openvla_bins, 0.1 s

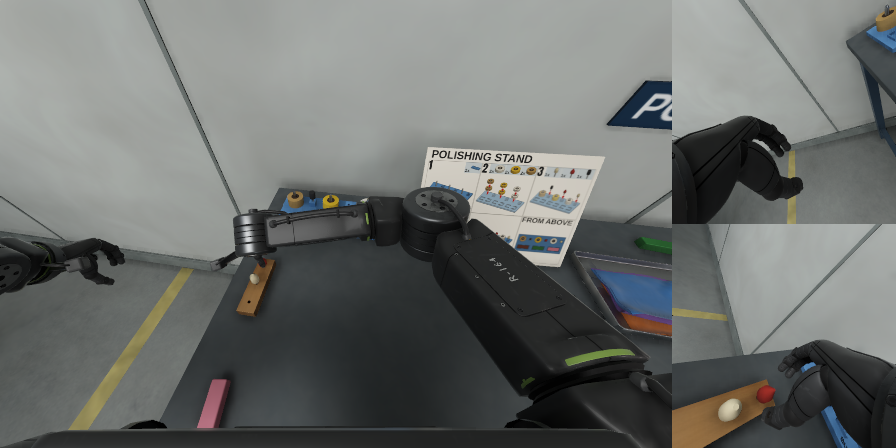R -196 77 569, 0 67 74, -48 -66 59, 48, tips 12 8 105, 20 69 105, 5 69 105, -9 33 56, -18 33 50. L -469 98 470, 0 67 75, 32 71 -63, 35, tips 12 -15 104, 20 -63 105, 5 -63 105, -8 -34 56, -18 -33 50. Base. Head 0 48. Camera 558, 0 -67 -74

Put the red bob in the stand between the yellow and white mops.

128 131 131 128 128 128 142 128 130 128 128 128 128 128 128 128 128 128 128 128 128 128 128 128 128 128 128 128 111 128 128 128 128 128 128 128 128 128 128 128 128 128 128 128 128 128 128 128 128
